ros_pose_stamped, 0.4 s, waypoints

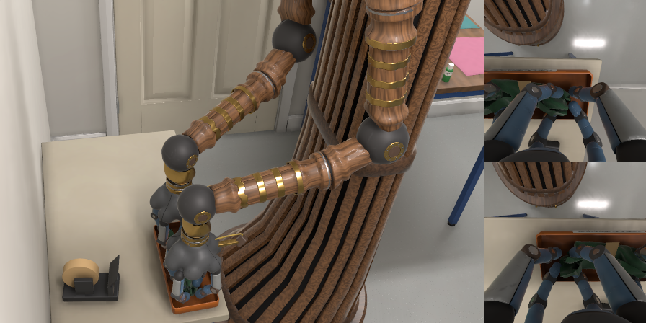R 406 168 25, 0 0 -100, 68 73 0, 27, tips 0 -23 179, 24 0 180, 0 23 179, -23 0 179. L 399 329 28, 0 -1 -100, -73 68 0, 27, tips 0 23 179, 20 1 177, 0 -24 179, -23 0 179. Base. Camera 613 1172 1213, -25 -70 -67, -96 25 10
right_pose: {position: {x: 0.4059, y: 0.1684, z: 0.0247}, orientation: {x: -0.368, y: -0.930, z: -0.001, w: 0.001}}
right_gripper: {position: 0.0270}
right_thumb: {thumb_x: 0.0000, thumb_y: -0.0233, thumb_z: 0.1791}
right_index: {index_x: 0.0241, index_y: 0.0005, index_z: 0.1799}
right_middle: {middle_x: -0.0003, middle_y: 0.0233, middle_z: 0.1789}
right_ring: {ring_x: -0.0232, ring_y: -0.0001, ring_z: 0.1790}
left_pose: {position: {x: 0.3993, y: 0.3287, z: 0.0279}, orientation: {x: 0.400, y: -0.917, z: 0.003, w: 0.002}}
left_gripper: {position: 0.0272}
left_thumb: {thumb_x: 0.0000, thumb_y: 0.0233, thumb_z: 0.1789}
left_index: {index_x: 0.0201, index_y: 0.0014, index_z: 0.1770}
left_middle: {middle_x: 0.0004, middle_y: -0.0235, middle_z: 0.1791}
left_ring: {ring_x: -0.0231, ring_y: 0.0000, ring_z: 0.1786}
base: {forward: 0.0000, left: 0.0000, turn_left: 0.000}

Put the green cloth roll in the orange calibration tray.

right_pose: {position: {x: 0.4058, y: 0.1686, z: 0.0480}, orientation: {x: -0.369, y: -0.929, z: -0.001, w: 0.000}}
right_gripper: {position: 0.0272}
right_thumb: {thumb_x: 0.0000, thumb_y: -0.0231, thumb_z: 0.1788}
right_index: {index_x: 0.0262, index_y: 0.0024, index_z: 0.1809}
right_middle: {middle_x: -0.0003, middle_y: 0.0232, middle_z: 0.1790}
right_ring: {ring_x: -0.0226, ring_y: -0.0003, ring_z: 0.1785}
left_pose: {position: {x: 0.3980, y: 0.3280, z: 0.0471}, orientation: {x: 0.400, y: -0.917, z: 0.001, w: 0.001}}
left_gripper: {position: 0.0266}
left_thumb: {thumb_x: 0.0000, thumb_y: 0.0233, thumb_z: 0.1793}
left_index: {index_x: 0.0417, index_y: -0.0031, index_z: 0.1858}
left_middle: {middle_x: 0.0003, middle_y: -0.0234, middle_z: 0.1789}
left_ring: {ring_x: -0.0227, ring_y: 0.0001, ring_z: 0.1791}
